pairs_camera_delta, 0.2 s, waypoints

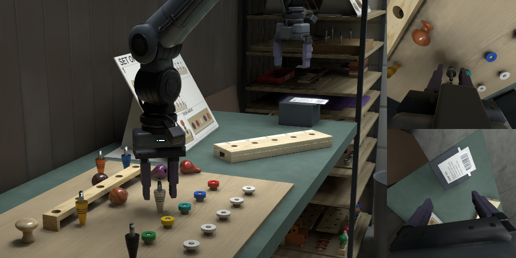R 309 -208 1878, 1 97 23, 75 15 -64, 94. L -65 120 1153, 0 97 23, 98 -5 20, 40. Base. Camera 439, -1 -97 -23

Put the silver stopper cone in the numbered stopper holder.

L: position x=+0 y=+0 z=+0 grip=-40 | base forward=+0 left=+0 turn_left=+0.0
